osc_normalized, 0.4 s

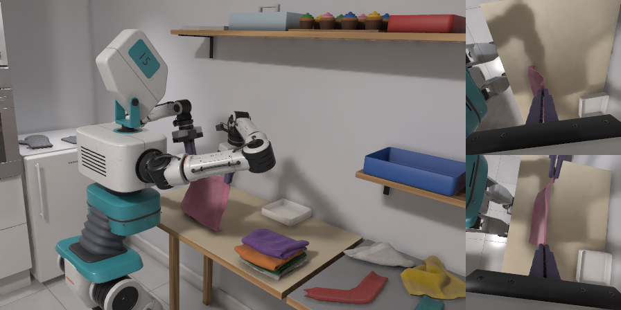R 386 -200 994, 5 24 -97, 100 -2 5, 3. L 389 11 994, 5 -24 -97, 100 -2 5, 4. Base. Camera -655 -1190 1514, 70 65 -28, 69 -72 4

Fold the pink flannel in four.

[0.187, -0.001, -0.120, 0.000, 0.017, 0.000, 1.00, 0.179, -0.002, -0.121, 0.001, 0.016, 0.011, 1.00, 0.000, 0.000, 0.000]
